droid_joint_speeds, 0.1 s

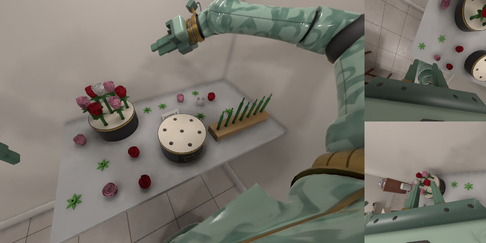R joints 119 60 -103 101 123 -35 34, 616 -197 324, 59 66 -47, 35 -73 -59, 28. L joints 126 52 -94 122 -110 116 -141, 410 210 274, 6 1 -100, 13 -99 0, 34. Torso joints 276. Base. Camera 160 -37 508, 57 -31 -76, -48 -88 0

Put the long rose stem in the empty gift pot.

[0.01, -0.02, -0.01, 0.00, -0.03, 0.01, 0.04, 0.74, 0.00, 0.03, -0.01, 0.00, 0.00, -0.01, -0.02, 0.69, 0.000, 0.080, 0.020, -0.12]
